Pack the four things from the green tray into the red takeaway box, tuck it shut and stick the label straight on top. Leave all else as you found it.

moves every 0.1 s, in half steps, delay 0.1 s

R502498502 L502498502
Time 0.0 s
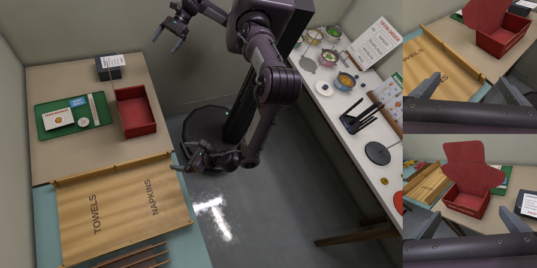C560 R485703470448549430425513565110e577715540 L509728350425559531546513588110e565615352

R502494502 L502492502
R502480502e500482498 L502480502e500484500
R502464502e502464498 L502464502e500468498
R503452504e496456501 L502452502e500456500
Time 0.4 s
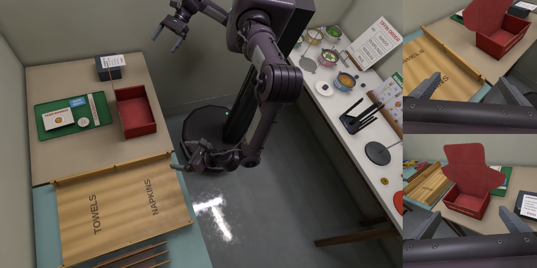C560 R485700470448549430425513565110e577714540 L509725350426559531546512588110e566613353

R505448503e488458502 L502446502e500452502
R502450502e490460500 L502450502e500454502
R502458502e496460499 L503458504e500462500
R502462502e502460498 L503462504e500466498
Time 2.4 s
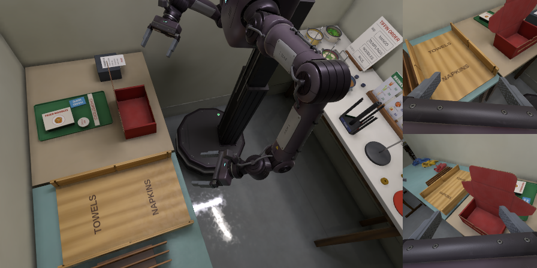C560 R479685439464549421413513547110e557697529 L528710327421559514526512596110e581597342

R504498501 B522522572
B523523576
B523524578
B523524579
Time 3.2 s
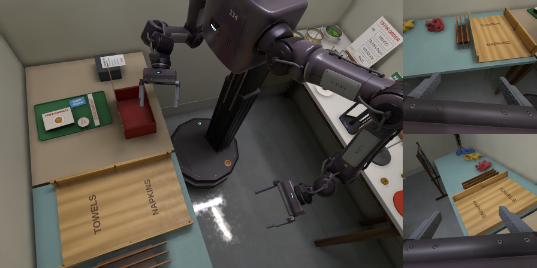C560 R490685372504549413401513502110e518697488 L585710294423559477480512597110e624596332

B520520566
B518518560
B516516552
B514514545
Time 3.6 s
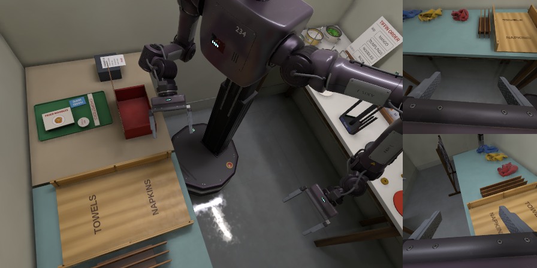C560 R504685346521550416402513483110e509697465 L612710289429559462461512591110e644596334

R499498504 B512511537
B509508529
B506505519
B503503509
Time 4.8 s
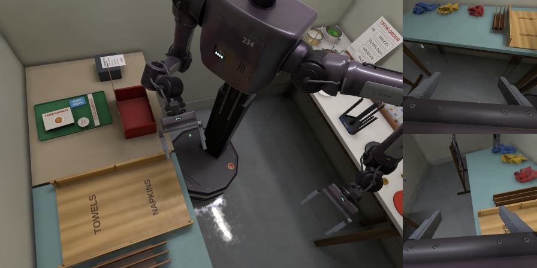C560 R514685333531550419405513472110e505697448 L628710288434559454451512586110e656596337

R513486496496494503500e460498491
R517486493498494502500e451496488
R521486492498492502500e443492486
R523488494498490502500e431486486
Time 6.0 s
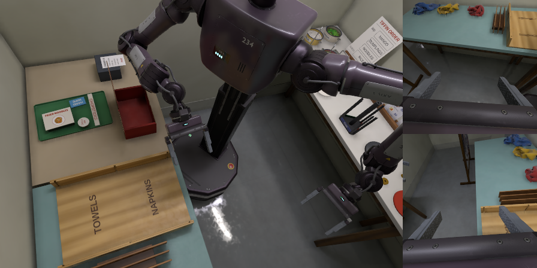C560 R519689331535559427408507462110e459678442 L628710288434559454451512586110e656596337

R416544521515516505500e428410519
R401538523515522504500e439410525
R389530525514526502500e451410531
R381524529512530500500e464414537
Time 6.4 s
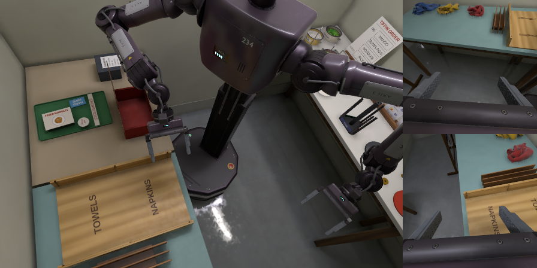C560 R499699335522569431403508477110e443659446 L628710289434559454451512586110e656596337

R380514531510532498500e473420543
R382506533506534497500e484428545
R388500534503534495500e490438548
R396496534501532494500e498450547
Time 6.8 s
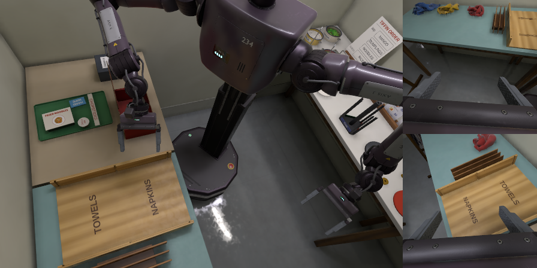C560 R472701341506573432401511502110e436640456 L628710289434559454451512586110e656596337

R408492534499530494500e503458542
R422490532497526494500e506466537
R436490527497522494500e507476531
R449490523497518494500e507484527
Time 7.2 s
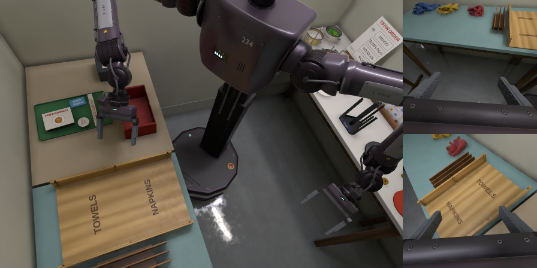C560 R453700348495572431404516524110e437631466 L628709289434559454451512586110e656597337

R464492516497514496500e505490517
R480496512500508498500e501492508
hold
hold
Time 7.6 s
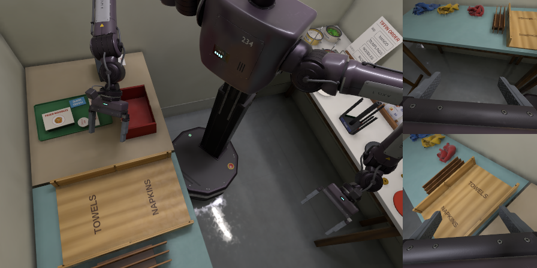C560 R446698351491571431407519532110e438628471 L628709289434559454451512586110e656597337

R500498502
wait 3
R501498504
R499498506
R499498506
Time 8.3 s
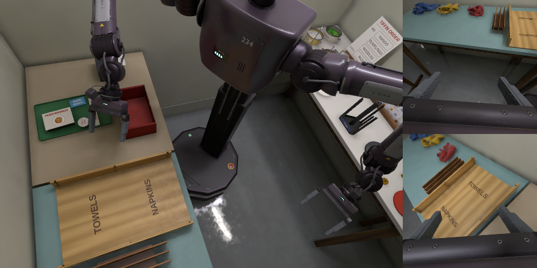C560 R446698351491572431407519532110e438627471 L628710289434559454451512586110e656597337

hold
hold
R461514519504510499500
R421528534508518499500
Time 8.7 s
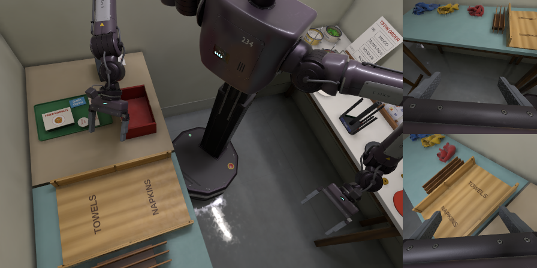C560 R445699352490572431407518532110e438627471 L628710289434559454451512586110e656597337

R410534540510520496500
R410534542511522496500
R412536544512522498500
R416538545512522498500
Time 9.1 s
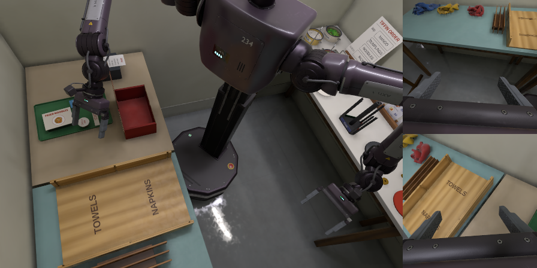C560 R425706360481577440414517549110e439627474 L628709289434559454451512586110e656597337

R423542548510522498500
R428546551510522498500
R430552555512522498500
R435554556512522498497
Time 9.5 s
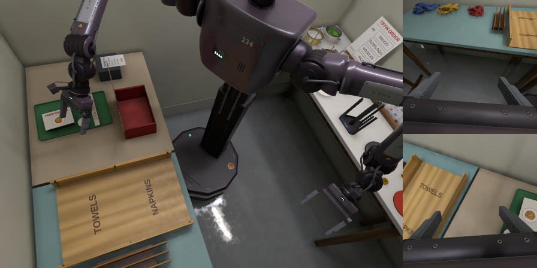C560 R408716370473582450424514564110e439628474 L628710289434559454451512586110e656597337

R437556558512522498500
R439558557512522498500e493506481
R439558557510522498500
R437554558510520498500
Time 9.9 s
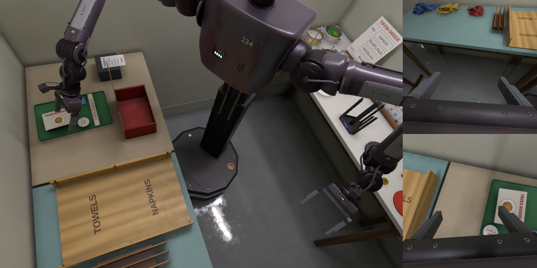C560 R393730383468587463436509577107e438630470 L628710289434559454451512586110e656597337

R440556561512520498500
R439556557512522498500
R439556557510522498500
R444552554510520498500
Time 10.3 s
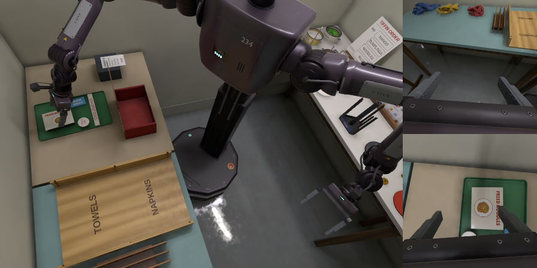C560 R379743395465590476450503587107e437635465 L628709289434559454451512586110e656597337

R467530534506512499500
R490508512
hold
R502496502
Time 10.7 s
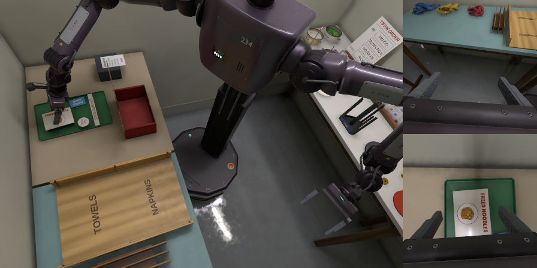C560 R373749401464591482456501590107e436638460 L628709289434559454451512586110e656597337

hold
hold
R500500498
hold
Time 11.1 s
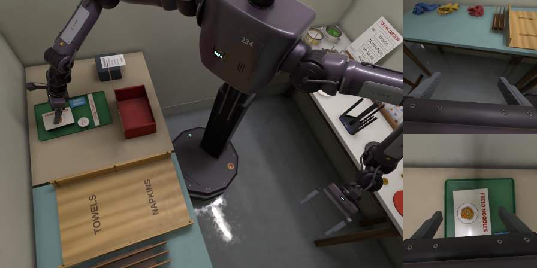C560 R373748401464591482456501590107e436638460 L628709289434559454451512586110e656597337

R502498500
hold
hold
hold
R494536503502502500500
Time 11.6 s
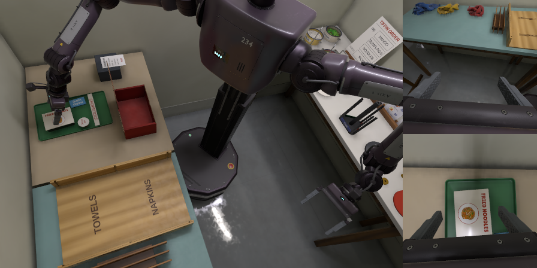C560 R373748401464591482456501590107e436638459 L628709289434559454451512586110e656597337

R490572504
R490574502
R490556500500502502469
R496532499
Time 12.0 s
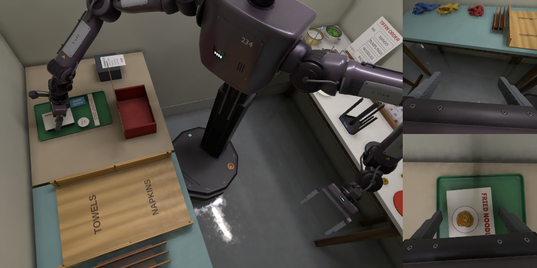C560 R370762401464592483457500590107e437646451 L628709288434559454451512586110e656597337

R500512502
hold
R502498502
hold
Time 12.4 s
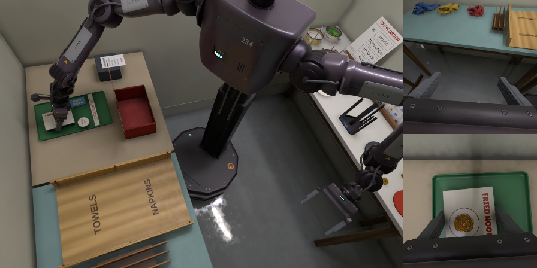C560 R370765400463591483458499591090e438650448 L628709289434559454451512586110e656597337

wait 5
R501498504
hold
hold
hold
R503468506
R504442513
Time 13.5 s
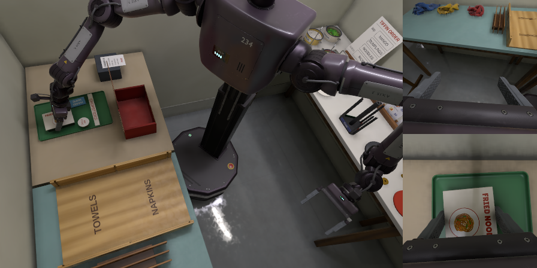C560 R370765400463591483458499591090e438650448 L628709289434559454451512586110e656597337

R511442539
R522454567
R525462587
R526468593498502500500
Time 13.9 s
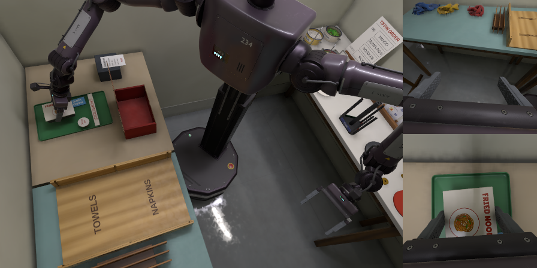C560 R373754409463591484458499591090e437640462 L628709289434559454451512586110e656597337

R529472596
R529472596
R529470596500502498500
R529470596
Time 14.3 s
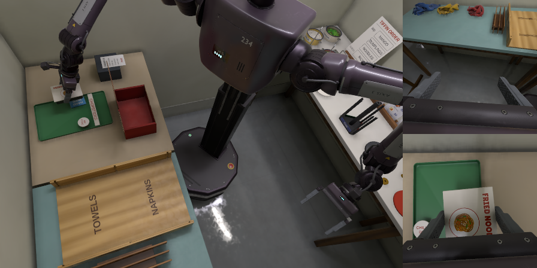C560 R378747430462591483459500591090e443631480 L628709289434559454451513586110e656597337

R529470596
R531470596500502500500
R536472589e543462551
R542474580500502500500
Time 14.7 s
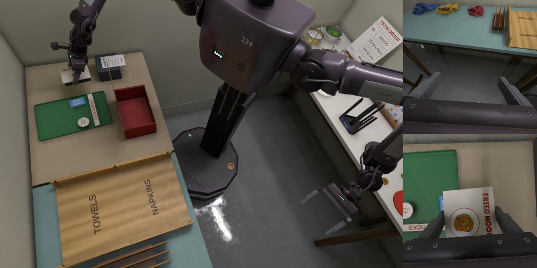C560 R385741451463591484460500592090e451621493 L628709289434559454451513586110e656597337

R553476570
R564480566
R572482554500502500500
R579484545e550464528
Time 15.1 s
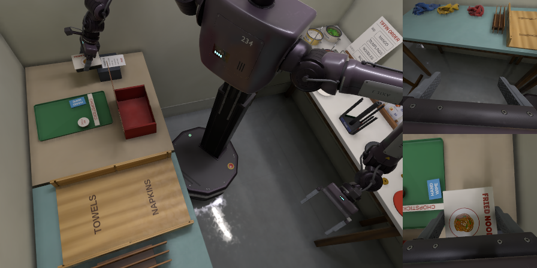C560 R396736468462591484461500592090e461612503 L628709289434559454451513586110e656597337

R590488537500502500500e551466526
R597490530e548466520
R597490522500502500500e543466515
R594492514e538470510
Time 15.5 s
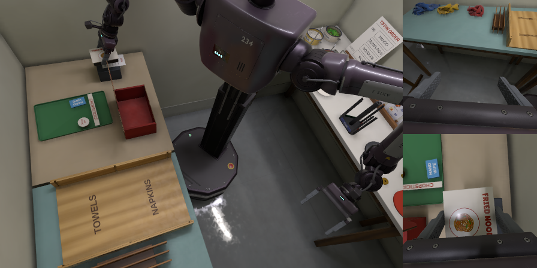C560 R415733476462591485462500593090e472604508 L628709289434559454451513586110e656597337

R585496501e527478505
R577498487500502500500e521490504
R564500469
R553504452500502498500
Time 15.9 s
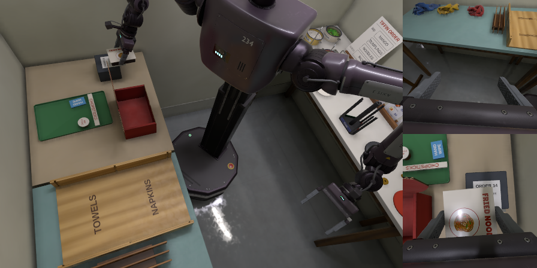C560 R435732476461591486464499593090e479599510 L628709289434559454451512586110e656597337

R544506438
R535508423
R525510410
R520512403500502500500e435548475
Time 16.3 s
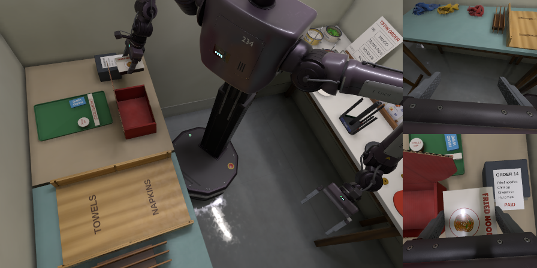C560 R445734463462591486465499594090e475602509 L628709289434559454451512586110e656597337

R519512399
R519510399498502500500
R521510399
R521512401500502498500
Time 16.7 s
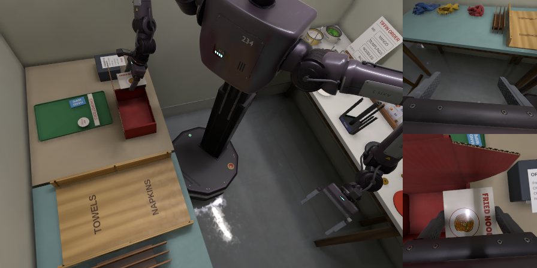C560 R449737441461591486466500594090e460614502 L628709289434559454451513586110e656597337

R519512401
R518508407
R511504445
R504500485500502500500
